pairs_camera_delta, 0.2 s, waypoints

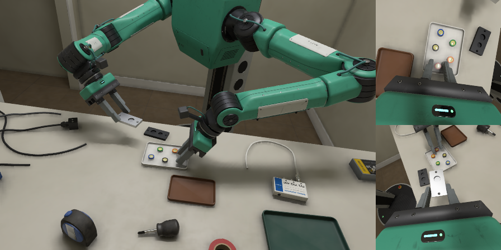R -205 -34 833, 59 78 22, -40 52 -75, 39. L -20 91 805, -57 63 52, 6 -60 80, 26. Camera 576, 10 -80 -59

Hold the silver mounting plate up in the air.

R: position x=+0 y=+0 z=+0 grip=-39 | L: position x=+0 y=-6 z=-4
